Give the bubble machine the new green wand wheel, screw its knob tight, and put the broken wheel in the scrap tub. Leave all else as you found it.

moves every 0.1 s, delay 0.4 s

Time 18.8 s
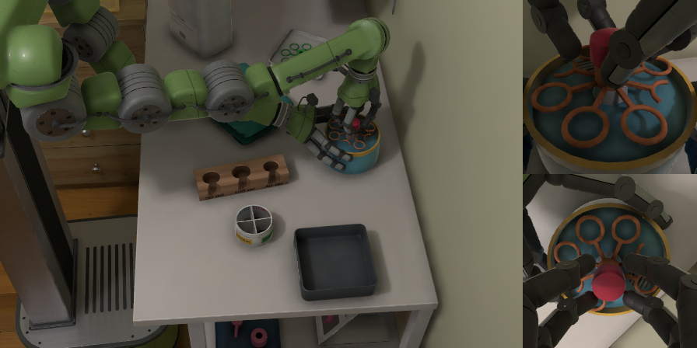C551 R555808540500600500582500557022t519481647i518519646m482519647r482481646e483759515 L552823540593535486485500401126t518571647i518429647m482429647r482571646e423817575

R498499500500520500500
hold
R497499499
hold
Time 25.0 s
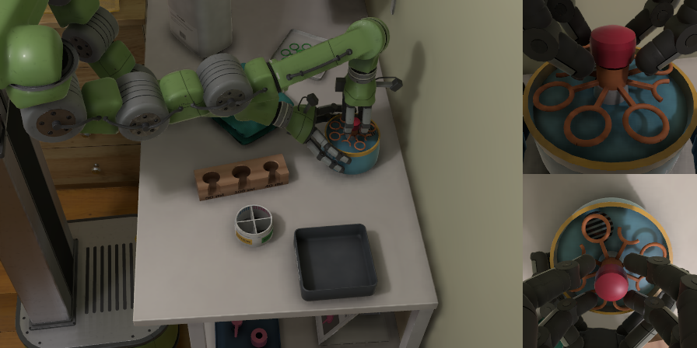C551 R555808540500600500478500402022t518481646i518519646m482520646r482481646e483755515 L552823540593535486485500401126t518584641i518418642m482418642r482582642e423817575

R498498499500560500500 L460477506502500515500
R498499500500560501500 L462475506503500517500
R498500500500560501500 L466475505503500519500
R498500499500560500500 L471476504503500518500
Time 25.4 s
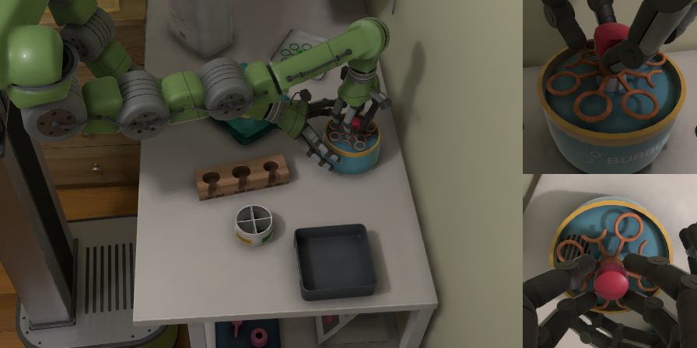C551 R555808540500600501412500453022t518481646i518519646m482519646r482481646e483758515 L543820542590542486485500401126t518586640i518415640m482415640r482585640e418818576

R498499499499560500500 L475478503503500517500
R498499499500560500500 L480483502502500513500
R498498500500560500500 L487488502501500509500
R497499500500560500500 L493494501501500505500
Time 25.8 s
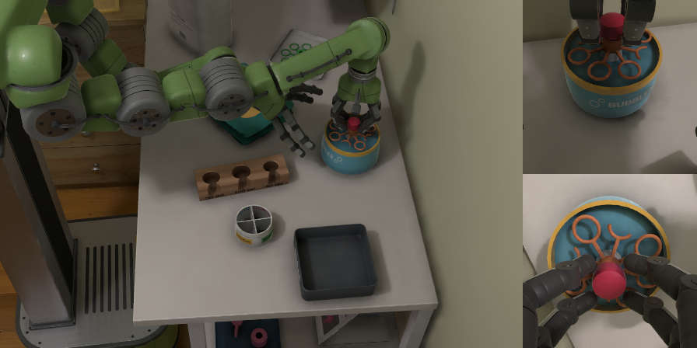C551 R555808540499600501404499527022t518481646i518519646m482519646r482481646e483758515 L530812544580559488485500401126t518585640i518414640m482415640r482585640e420816575

R498499500500560500500
R498500499500560500500
R498498499500560500500 L499499500
R497499499500560500500
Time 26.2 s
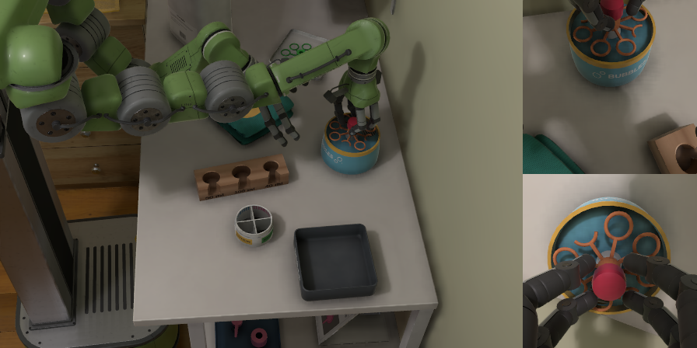C551 R555808540500600500457500590022t518481646i518519646m482519646r482481646e483759515 L521805545568573489485500401126t518585640i518414640m482415640r482585640e426811573

R498499500500560500500
R498499500500560500500
R498499500500560500500
R498499499500560500500
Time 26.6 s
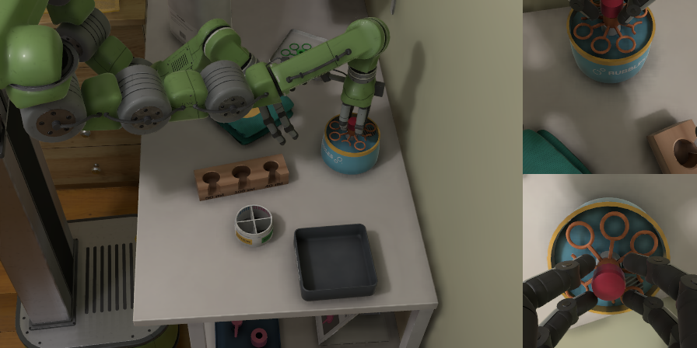C551 R555808540500600500550500586022t518481646i518519646m482519646r482481646e483759515 L521805545566574490485500401126t518585640i518414640m482415640r482585640e426810572

R498499499500559500500
R498499499500543500500
R497499500500520500500
hold
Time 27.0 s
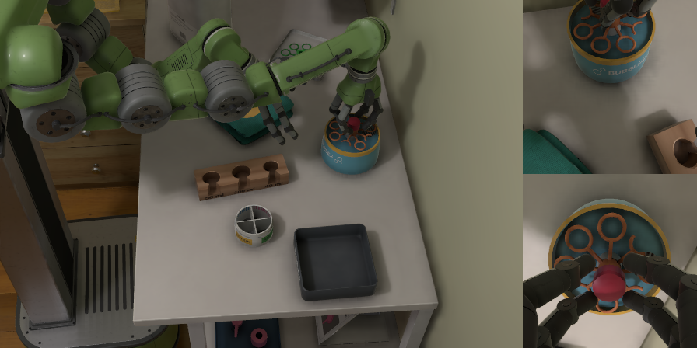C551 R555808540500600500596500528022t518481646i518519646m482519646r482481646e483759515 L521805545566574490485500401126t518585640i518414640m482415640r482585640e426810572

hold
Rt500501500
Rt500505500i500496500m500496500r500504500
R498499499
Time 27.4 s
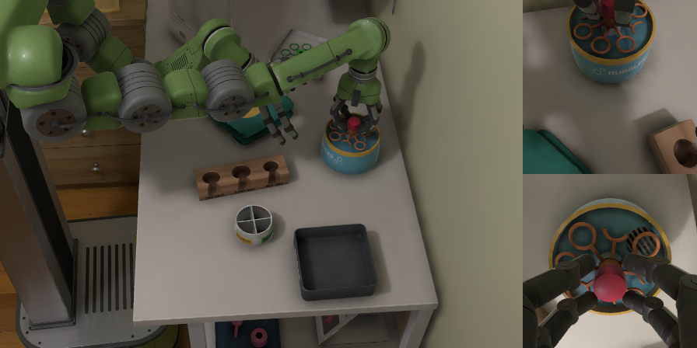C551 R555808540499600500595501469022t518481646i518519646m482519646r482481646e483759515 L521805545566574490485500401126t518585640i518414640m482415640r482585640e426810572

Rt500505500i500495500m500496500r500504500
Rt500505500i500495500m500496500r500505500
Ri500495500m500496500
Rm500496500r500504500
Rt500504499i500494498m500494498r500506498
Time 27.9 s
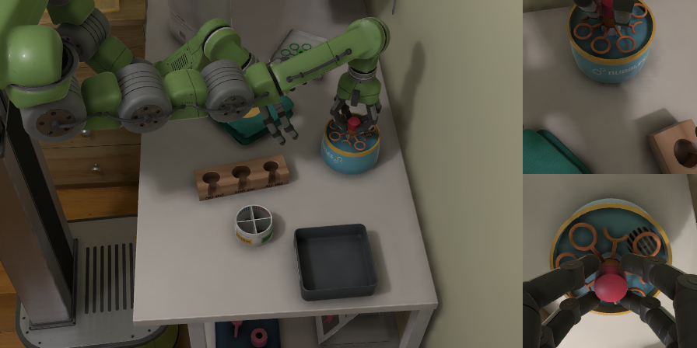C551 R555808540499600500595501469014t518486646i518516646m482515646r482484646e483759515 L521805545566574490485500401126t518585640i518414640m482415640r482585640e426810572

Rt500510496i500486494m500486494r500514494
Rt500508496i500489495m500488495r500511495
Rt500508496i500489495m500488495r500512495
R498498500500490500500t500506498m500489496r500510496
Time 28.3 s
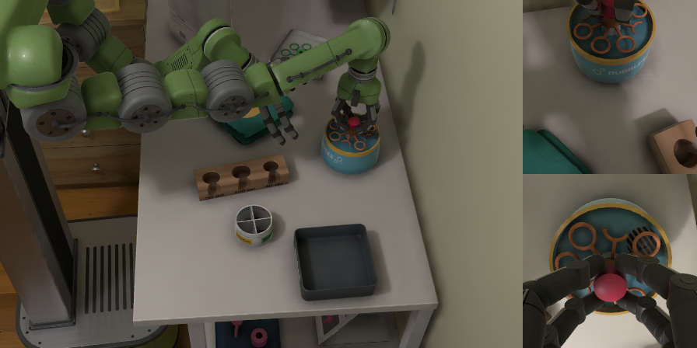C551 R555808540499600500595501469005t518490646i518511646m482512647r482488647e483759515 L521805545566574490485500401126t518585640i518414640m482415640r482585640e426810572

R498498500500475500500t500505498i500492497m500490496r500509496
R497498500500459499500t500504499i500494498m500492497r500508497
R497498500501448499500t499503499i500495499m500494498r500507498
R498498500500443500500t499502499i500496498m500495498r500505498
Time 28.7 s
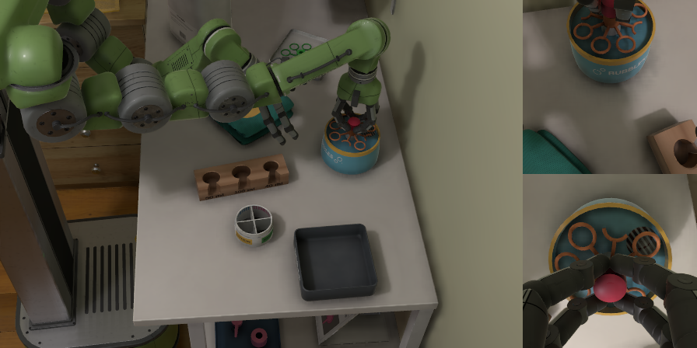C551 R555808540499600500597501474000t519493645i518508645m482510645r482490645e483758515 L521805545566574490485500401126t518585640i518414640m482415640r482585640e426810572

R498498500500440500500t499501499i500497498m500496498r500505498
R498498500500440500500i500498499m500497499r500504499
R498498500500440500500t500501500i500499500m500498499r500503499
R498498500500440500500m500497499r500504499
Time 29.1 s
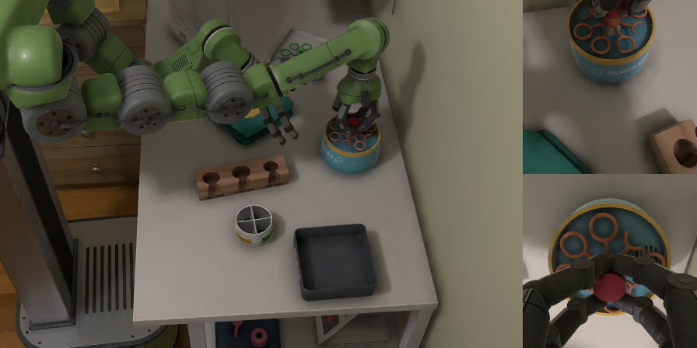C551 R555808540500600500591500541000t519493646i518508646m482510646r482489646e483759515 L521805545566574490485500401126t518585640i518414640m482415640r482585640e426810572

R498498500500440500500i500498499
R498499499500440500500i500498499
R498499500501440500500i500499500m500498500r500503499
R498499500501440500500t499501500m500499500
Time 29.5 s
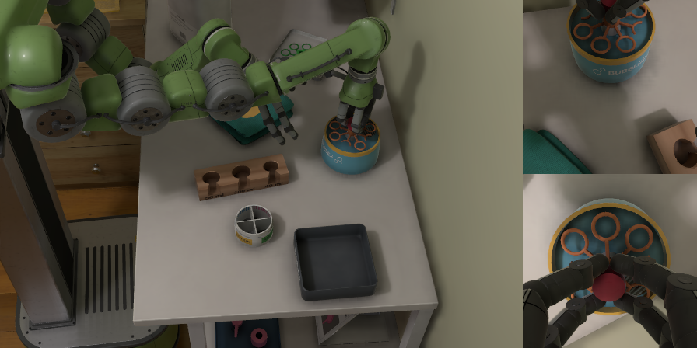C551 R555808540499600500529500596001t519492646i518509646m482510646r482489646e483758515 L521805545566574490485500401126t518585640i518414640m482415640r482585640e426810572

R498499500500440499500t499500500r500502499
R498499500500440499500i500499500
R498499500500440500500i500500499m500499500
R498499500500440500500r500501500
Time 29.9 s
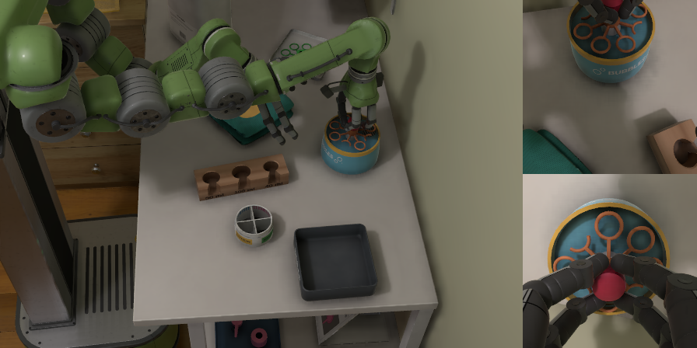C551 R555808540499600500446499584001t519492646i518509646m482510646r482489646e483756515 L521805545566574490485500401126t518585640i518414640m482415640r482585640e426810572

R498499501500440500500
R498499501500440500500m500499499
R498499501501440499500i500500501
R498499501501440499500
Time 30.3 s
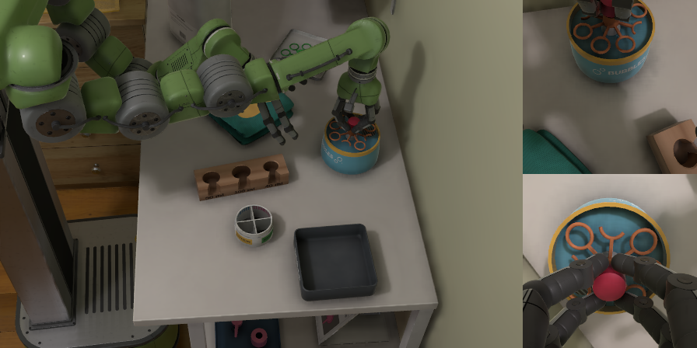C551 R555808539499600500401499514002t519492646i518510646m482511647r482489646e483754515 L521805545566574490485500401126t518585640i518414640m482415640r482585640e426810572

R497499501500440500500i500499500
R497499501500440500500m500499500
R497499500500440500500
R497499500500440500500
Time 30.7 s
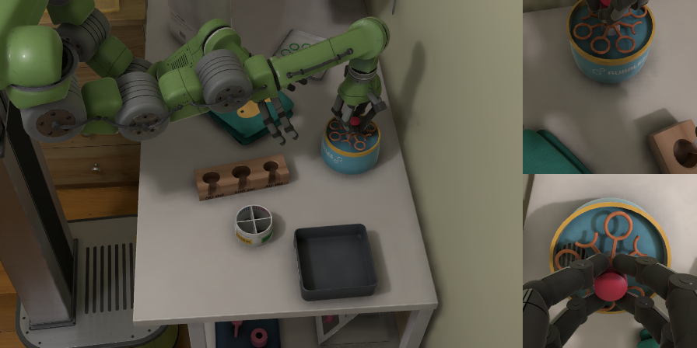C551 R555808539500600500418500443002t519492646i518510646m482511646r482489646e482751515 L521805545566574490485500401126t518585640i518414640m482415640r482585640e426810572

R497499500500440500500
R497499500501440500500
R497499500501441500500
R498499500500458500500
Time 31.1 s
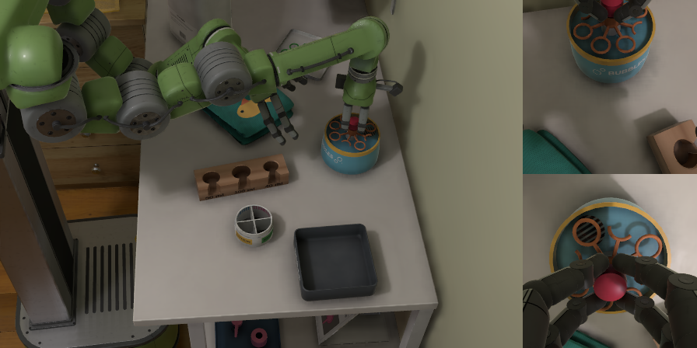C551 R555808539499600500501500400002t519492646i518510646m482511647r482489647e482745515 L521805545566574490485500401126t518585640i518414640m482415640r482585640e426810572

R498499500500480499500
hold
Re502535500
hold
